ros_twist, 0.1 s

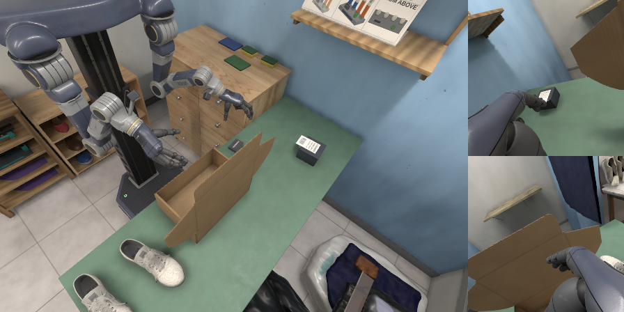R 481 -59 1170, 39 76 -52, 84 -52 -15, 96, tips 15 -12 123, 21 106 124, 4 106 125, -13 107 122, -28 104 102. L 435 305 1025, 30 5 -95, -78 -57 -28, 96, tips 15 12 123, 23 -106 124, 6 -106 125, -10 -40 66, -21 -39 60. Base. Camera 893 -340 1769, -35 50 -79, 75 66 8

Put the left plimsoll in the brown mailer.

right_twist: {linear: {x: -0.004, y: -0.029, z: -0.014}, angular: {x: -0.09, y: 0.02, z: 0.00}}
right_gripper: {position: 0.096}
right_thumb: {thumb_x: 0.000, thumb_y: 0.000, thumb_z: 0.000}
right_index: {index_x: 0.000, index_y: 0.000, index_z: 0.000}
right_middle: {middle_x: 0.000, middle_y: 0.000, middle_z: 0.000}
right_ring: {ring_x: 0.000, ring_y: 0.000, ring_z: 0.000}
right_little: {little_x: 0.000, little_y: 0.000, little_z: 0.000}
left_twist: {linear: {x: 0.000, y: 0.000, z: 0.000}, angular: {x: 0.00, y: 0.00, z: 0.00}}
left_gripper: {position: 0.096}
left_thumb: {thumb_x: 0.000, thumb_y: 0.000, thumb_z: 0.000}
left_index: {index_x: 0.000, index_y: 0.000, index_z: 0.000}
left_middle: {middle_x: 0.000, middle_y: 0.000, middle_z: 0.000}
left_ring: {ring_x: 0.000, ring_y: 0.000, ring_z: 0.000}
left_little: {little_x: 0.000, little_y: 0.000, little_z: 0.000}
cmd_vel: {linear: {x: 0.000, y: 0.000}, angular: {z: 0.00}}
